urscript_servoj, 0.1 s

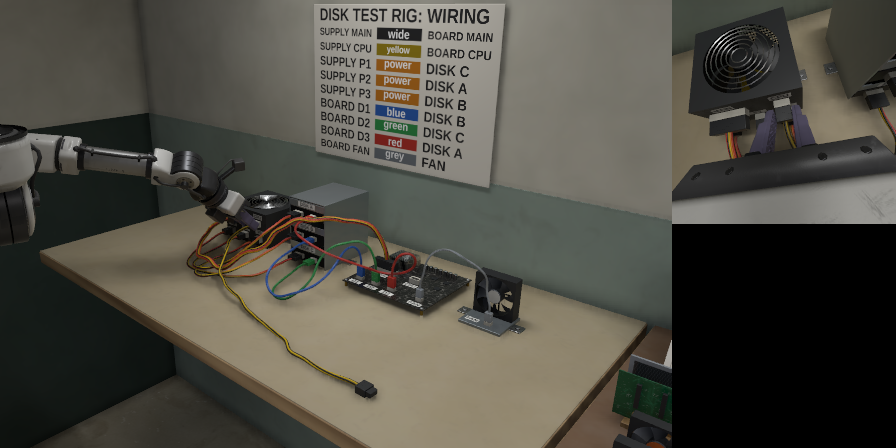R joints -79 93 100 112 -53 -47 126, 815 189 67, 70 4 -71, 6 -100 0, 23. Torso joints 652. Base. Camera 29 -907 549, 66 67 -34, 71 -70 0
servoj([-1.3734, 1.6175, 1.7533, 1.9622, -0.9223, -0.8167, 2.1969])
rq_move(202)
set_torso([0.652])
set_base([0.000, 0.000, 0.0000])

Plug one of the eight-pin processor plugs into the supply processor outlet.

servoj([-1.3727, 1.6177, 1.7541, 1.9614, -0.9242, -0.8176, 2.1974])
rq_move(173)
set_base([0.000, 0.000, -0.0002])
